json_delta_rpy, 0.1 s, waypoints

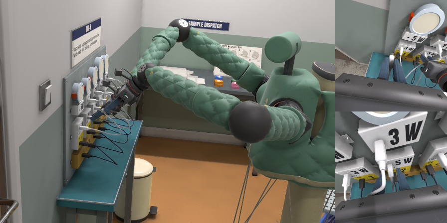R 881 141 980, 74 0 -67, 0 -100 -1, 28. L 790 318 1087, 71 0 -71, 0 -100 0, 12. Base. Camera 524 1734 1591, 3 -94 -33, -100 -6 8

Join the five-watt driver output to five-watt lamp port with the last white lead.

{"right": {"position": {"x": -56.4, "y": -8.0, "z": 28.1}, "rotation": {"roll": -0.3, "pitch": 0.0, "yaw": 0.1}}, "left": {"position": {"x": 14.8, "y": -26.7, "z": -7.2}, "grip": 0.00}, "base": {"forward": 0.0, "left": -0.1, "turn_left": 0.0}}
